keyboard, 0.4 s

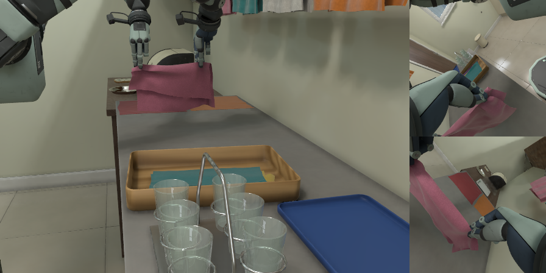R -11 127 1134, 1 100 0, -19 0 98, 0, tips 14 35 106, 21 42 105, 6 41 107, -8 36 47. L -189 126 1105, 1 100 0, -18 0 98, 0, tips 11 -34 105, 18 -35 103, 5 -41 107, -9 -37 47. Base. Camera 342, 0 29 96, 100 0 0

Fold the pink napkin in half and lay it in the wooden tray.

R> a1 f4 w3 L> a1 f4 w3
